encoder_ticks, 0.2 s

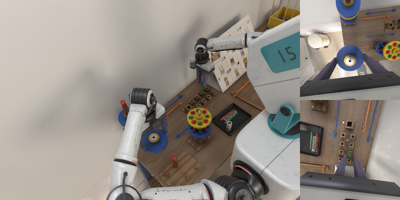R joints 104 20 -121 58 -65 76 -63, 598 -193 856, -1 0 -100, 100 9 -1, 26. L joints 128 59 -103 110 -65 102 57, 388 281 1037, 0 0 -100, 11 -99 0, 105. Torso joints 296. Base. Camera -44 459 1806, 60 -28 -75, -59 -79 -17
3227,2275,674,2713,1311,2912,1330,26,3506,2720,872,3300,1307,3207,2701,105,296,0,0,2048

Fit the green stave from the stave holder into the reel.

3227,2275,675,2713,1311,2912,1330,0,3507,2720,872,3299,1307,3207,2701,95,296,0,0,2048
